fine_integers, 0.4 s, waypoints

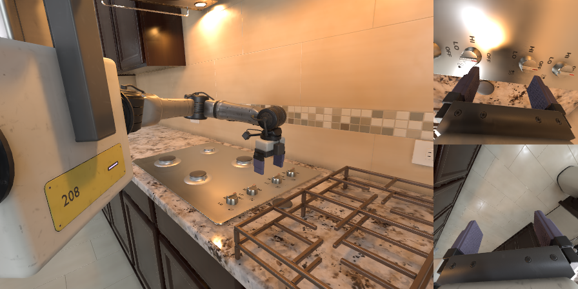R 323 -501 1180, 0 0 -100, 0 -100 0, 94. L 448 414 997, -5 6 -100, 78 63 0, 87. Base. Camera 324 -352 1289, -7 96 -26, 100 6 -6
32267,-50055,117952,31408,4,-9,9400,44789,41371,99741,-13253,-27720,-478,8748,0,0,0

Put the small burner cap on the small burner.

32269,-50061,117964,31415,4,-1,9400,47810,30706,96819,-13261,-28438,3,8748,-11,-5,1
